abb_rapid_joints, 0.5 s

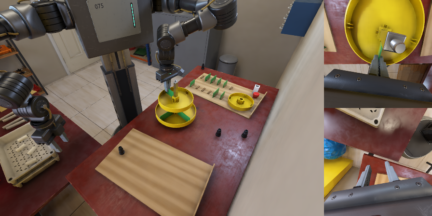R joints 92 63 -119 121 -66 -13 -89, 384 -405 140, 0 0 -100, -81 59 0, 40. L joints 91 13 -118 138 -70 -19 -141, 316 145 156, 0 0 -100, 15 -99 0, 2. Torso joints 793. Base. Camera 938 -217 679, -65 34 -68, 50 87 -5
T_ROB_R: MoveAbsJ [92.5,62.7,-118.8,121.2,-66.1,-12.6,-88.6], vmax, fine, tool0;
T_ROB_R: g_MoveTo 39.9;
T_ROB_L: MoveAbsJ [91.4,13.3,-117.6,137.6,-70.0,-18.8,-140.9], vmax, fine, tool0;
T_ROB_L: g_MoveTo 1.7;
Set_torso [793.2];
Set_base [0.0,0.0,0.0];

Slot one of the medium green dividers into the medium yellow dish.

T_ROB_L: MoveAbsJ [90.8,13.3,-117.9,137.1,-70.0,-19.3,-141.4], vmax, fine, tool0;
T_ROB_L: g_MoveTo 15.7;
Set_base [-0.1,0.0,0.0];
